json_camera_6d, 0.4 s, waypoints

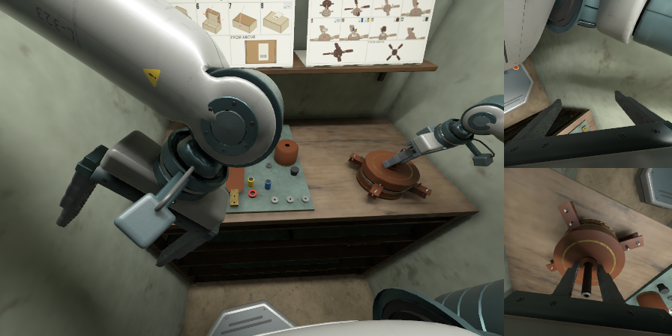R 492 -19 637, -10 37 92, -96 21 -19, 44. L -190 102 269, -70 57 43, -71 -58 -39, 128. Base. Camera 555, 0 -68 -73
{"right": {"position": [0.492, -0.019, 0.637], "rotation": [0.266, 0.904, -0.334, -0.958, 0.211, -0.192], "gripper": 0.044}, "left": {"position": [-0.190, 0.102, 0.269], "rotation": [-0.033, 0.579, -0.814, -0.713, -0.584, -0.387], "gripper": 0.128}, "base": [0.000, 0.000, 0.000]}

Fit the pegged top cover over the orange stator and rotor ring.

{"right": {"position": [0.492, -0.009, 0.645], "rotation": [0.266, 0.905, -0.333, -0.958, 0.211, -0.193], "gripper": 0.034}, "left": {"position": [-0.191, 0.102, 0.269], "rotation": [-0.031, 0.586, -0.810, -0.718, -0.576, -0.389], "gripper": 0.128}, "base": [0.000, 0.000, 0.001]}
